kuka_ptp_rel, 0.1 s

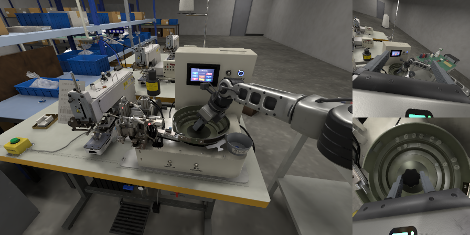R joints 88 5 -99 41 -73 57 -25, 646 0 887, 26 39 -88, 83 -56 0, 44. L joints 74 53 6 134 -93 89 40, 330 207 1326, 81 -58 -7, -57 -81 10, 110. Torso joints 369. Camera 127 13 1262, 82 13 -56, 16 -99 0

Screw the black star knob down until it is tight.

R: PTP_REL {A1 1.63, A2 -0.58, A3 -3.32, A4 2.35, A5 -3.34, A6 -1.50, A7 13.61}
R: GRIP(33.8)
L: PTP_REL {A1 0.08, A2 -0.04, A3 -0.19, A4 -0.01, A5 -0.10, A6 -0.03, A7 0.03}
